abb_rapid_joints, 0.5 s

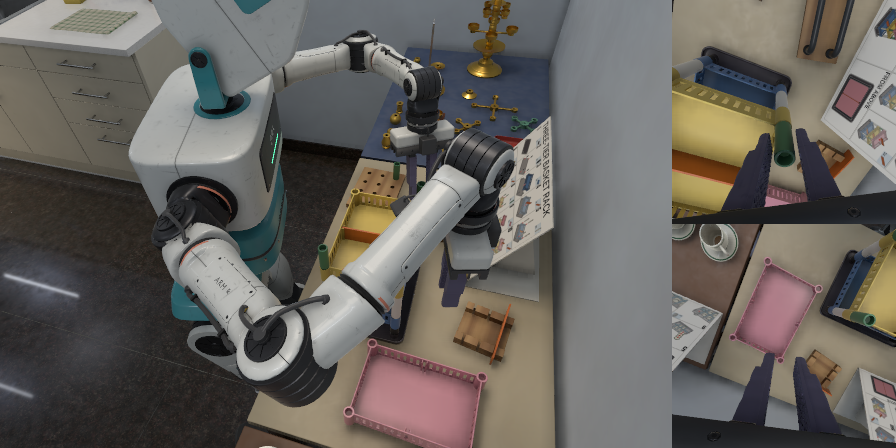R joints 112 53 -88 96 -74 108 -135, 450 -290 382, 0 0 -100, 0 100 0, 24. L joints 85 33 -76 103 89 -90 -6, 455 72 250, 5 -20 -98, 97 24 0, 29. Torso joints 379. Base. Camera 316 -692 969, -6 68 -73, 100 3 -5
T_ROB_R: MoveAbsJ [112.3,53.2,-87.7,95.6,-74.2,108.3,-134.6], vmax, fine, tool0;
T_ROB_R: g_MoveTo 23.7;
T_ROB_L: MoveAbsJ [84.8,32.8,-76.3,103.1,89.4,-89.6,-6.3], vmax, fine, tool0;
T_ROB_L: g_MoveTo 29.5;
Set_torso [379.4];
Set_base [0.0,0.0,0.0];

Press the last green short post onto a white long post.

T_ROB_R: MoveAbsJ [112.0,53.4,-87.8,95.8,-74.3,108.0,-134.6], vmax, fine, tool0;
T_ROB_L: MoveAbsJ [88.1,32.2,-74.3,102.0,92.7,-92.8,-6.1], vmax, fine, tool0;
Set_torso [381.6];
